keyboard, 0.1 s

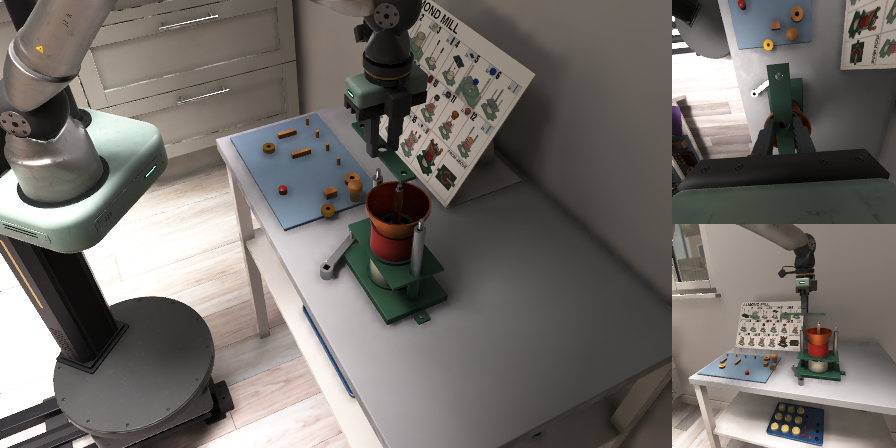R 66 546 717, 0 100 0, 90 1 43, 26. Camera 806, -1 71 71, 100 1 0

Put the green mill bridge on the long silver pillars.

> d7 f5 s12 x26
